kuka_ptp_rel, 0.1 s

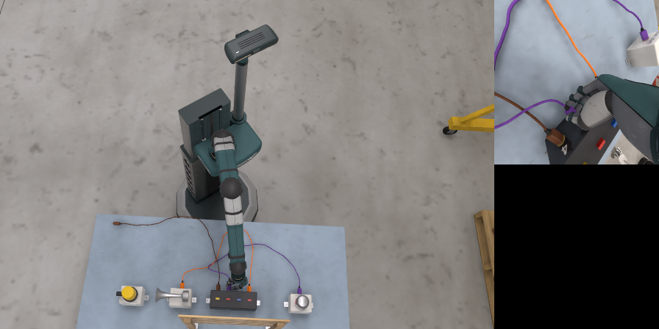R joints 26 57 77 30 -86, 611 -305 891, -12 -61 -78, 54 62 -57, 9, tips 15 32 124, 29 56 126, 6 58 125. Torso joints 709. Base. Camera 878 -536 3116, -31 27 -91, 56 83 5

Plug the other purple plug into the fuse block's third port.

PTP_REL {A1 0.05, A2 0.35, A3 -0.71, A4 0.37, A5 -0.04}
GRIP(0.0)
